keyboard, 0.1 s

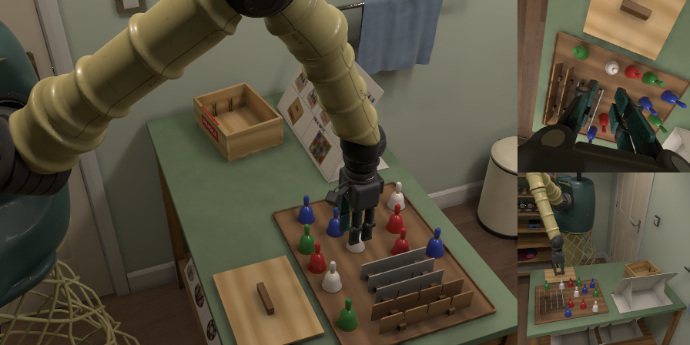R 170 934 972, -1 100 0, -36 -1 93, 31. Base. Camera 1125, -2 62 78, 100 4 0

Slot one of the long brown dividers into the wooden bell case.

> d18 f7 s15 e1 x2
